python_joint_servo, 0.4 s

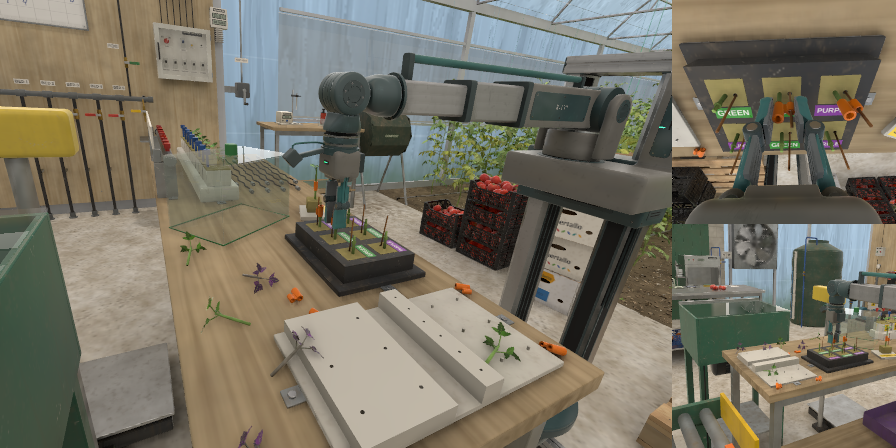R joints 1 89 140 138 0 -89 -1, 788 -9 949, 0 0 -100, 0 -100 0, 22. Torso joints 695. Camera 1099 543 1174, -46 -81 -35, -88 47 7
arm.servo_j([0.014, 1.560, 0.140, 0.138, 0.003, -1.561, -0.017])
arm.gripper.move(0.022)
torso.move(0.695)

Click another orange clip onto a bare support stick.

arm.servo_j([0.014, 1.548, 0.140, 0.139, 0.004, -1.553, -0.017])
arm.gripper.move(0.013)
